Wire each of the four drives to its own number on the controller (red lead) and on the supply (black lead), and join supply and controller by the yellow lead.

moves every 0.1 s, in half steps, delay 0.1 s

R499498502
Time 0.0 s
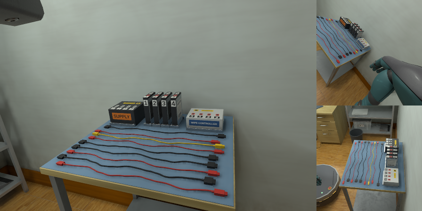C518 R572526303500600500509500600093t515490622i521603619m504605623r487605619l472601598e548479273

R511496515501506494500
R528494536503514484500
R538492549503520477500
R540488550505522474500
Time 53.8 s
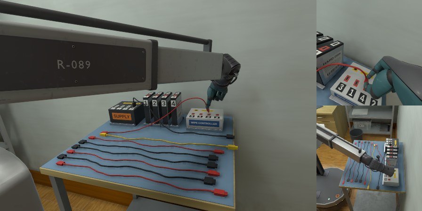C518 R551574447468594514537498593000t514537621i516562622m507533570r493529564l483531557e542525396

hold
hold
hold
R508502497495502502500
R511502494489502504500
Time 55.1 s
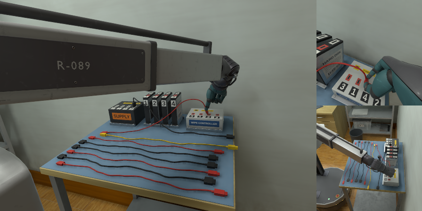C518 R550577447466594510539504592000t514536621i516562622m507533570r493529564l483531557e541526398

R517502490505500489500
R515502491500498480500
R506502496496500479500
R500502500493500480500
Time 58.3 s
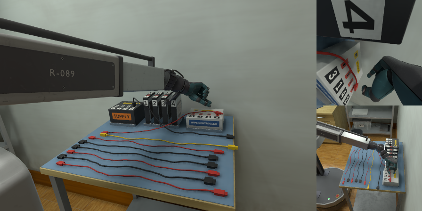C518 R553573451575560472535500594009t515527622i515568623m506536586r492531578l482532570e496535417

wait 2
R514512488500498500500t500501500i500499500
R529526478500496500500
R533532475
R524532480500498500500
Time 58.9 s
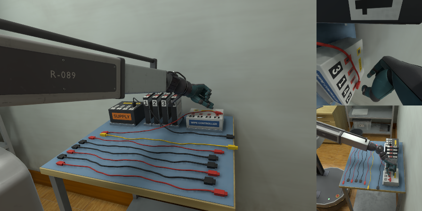C518 R556576449575560473534500594008t515528622i515567623m506536586r492531578l482532570e499537414

R514530488
R506524496
R500514500
hold
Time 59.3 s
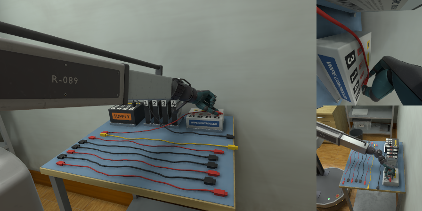C518 R560583446576560474533500594008t514528622i515567623m506536586r492531578l482532570e502543412

hold
Rt502500500
Rt502502500i500497500
R502502501t502505500i501494499
R502502501501500503500
R502502501500500500500t502505500
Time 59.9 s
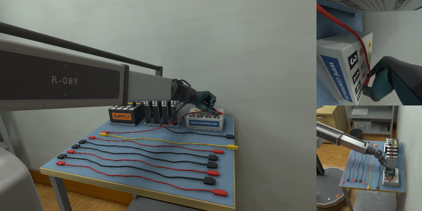C518 R559583446575560474533500594004t513530622i516564622m506536586r492531578l482532570e502542411

R502504501499500497500t502505500i500501500
Rt502505500
R502504501501500503500t502501500i499506501
Rt502506498i500498500m500500499r500500499l501500500
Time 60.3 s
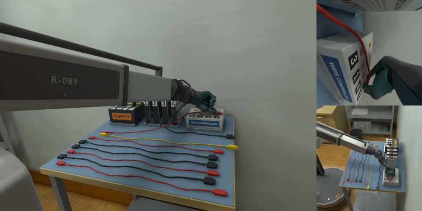C518 R559583446576560473533500594001t513533622i516563622m506536586r492531578l482532570e502543412

Rt503514495i501490498m500498496r500499496l501499497
Rt504519492i503483496l502499496
Ri503483495m501498496r500499496
R500500500t503516494i503482495m501498496r500499496l502500496
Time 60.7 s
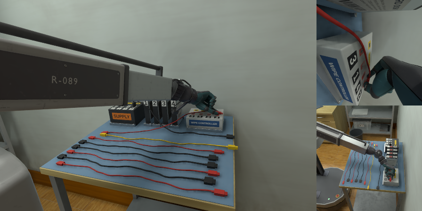C518 R560583446575560474533500594000t514538621i515564622m506535583r492530575l482531567e502543411

R500482500t502515494m501498496r500499496l501499496
R502460501i503482495m500499496r500499496l501499496
R502444501499500502500t501510496i501488497m500499496r500499496l501499496
R500442500501500507500t501506499i501493499m500499496r500499496l501500497
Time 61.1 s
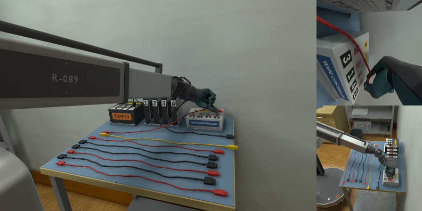C518 R560579446575561474533500594000t514538621i516563622m507533580r492529571l483530562e502539411

R496460500506500518500m500499496r500499496
R493482501511500526500t501507498m500499496r500500496l500501499
R495492502513502532500m500500496l500501499
R496496500512502533500
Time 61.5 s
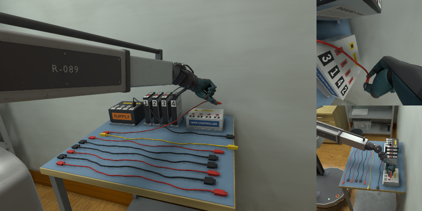C518 R558570446565573477533500594000t514536622i516563622m507532574r492528567l484531558e506526409

R493496501512500533500t501509497m500500498r500500497
R494496499512500533500i500494499m500500498
R496498500514500534500i501493499
R495498502514500534500t502511496i501491498r500501497
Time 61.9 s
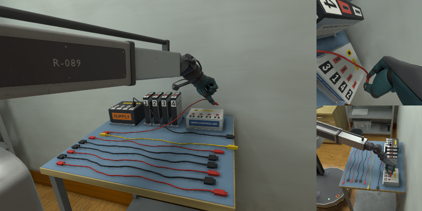C518 R556570446547587483534500594000t514536622i516563622m507532572r492528566l483531558e512521407

R495498502512500533500t502509497i501493499m500500499l501500500
R493498501512500533500t502508497i500494499
R494498499512502533500t502509497i501493499
R494498499514502534500t502511496i501491498
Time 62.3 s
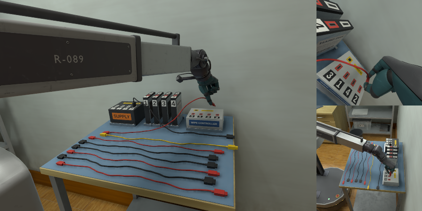C518 R553570447521598493534499594000t514537622i516563622m507532571r493529564l483531557e522517403

R496500500513500536500t502508497i501494499l500500501
R496500500512500533500t502510496i501492498
R496502500511500531500t502508497
R495510502510500528500t501507498i500493499r499500499
